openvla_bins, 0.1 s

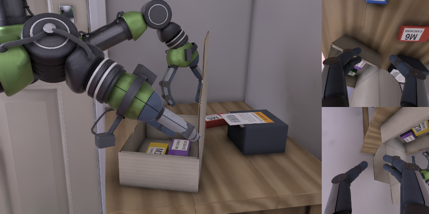R 33 37 544, 64 44 63, -57 -27 77, 34, tips 0 -26 146, 12 25 147, -12 25 147. L 65 -23 901, 6 99 15, 94 -10 33, 63, tips 0 41 145, 12 -40 147, -12 -40 147. Base. Camera 377, 0 -95 -33

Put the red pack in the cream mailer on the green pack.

128 128 128 128 128 128 69 128 128 128 128 128 128 128 128 128 143 130 137 131 126 129 129 128 128 128 128 128 128 128 128 128 128 128 128
